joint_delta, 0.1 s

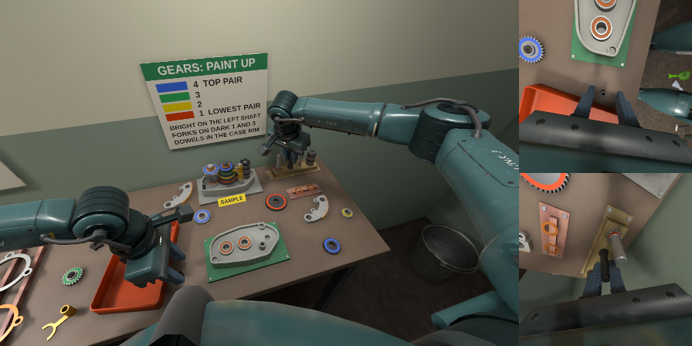R joints 82 35 -92 78 -116 85 -82, 587 -264 64, 21 -28 -94, 80 60 0, 14. L joints 85 43 -104 125 -100 64 -10, 337 88 46, -2 -24 -97, -100 5 0, 38. Torso joints 353. Base. Camera 109 -23 497, 70 -20 -69, -27 -96 0

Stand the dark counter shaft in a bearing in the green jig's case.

R505501502503503505499487
